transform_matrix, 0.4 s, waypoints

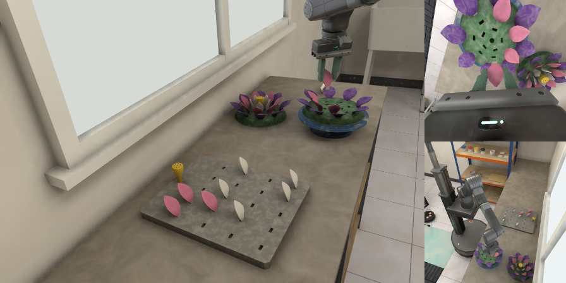R 506 -498 168, 6 -8 -100, 78 62 0, 35. Base. Camera 302 566 547, 46 -73 -50, -87 -49 -8
matrix: -0.620 0.782 0.059 0.506 0.778 0.623 -0.080 -0.498 -0.099 -0.003 -0.995 0.168; gripper: 0.035
base: 0.000 0.000 0.000

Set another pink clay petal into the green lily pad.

matrix: -0.615 0.786 0.060 0.507 0.782 0.618 -0.081 -0.507 -0.101 -0.003 -0.995 0.132; gripper: 0.029
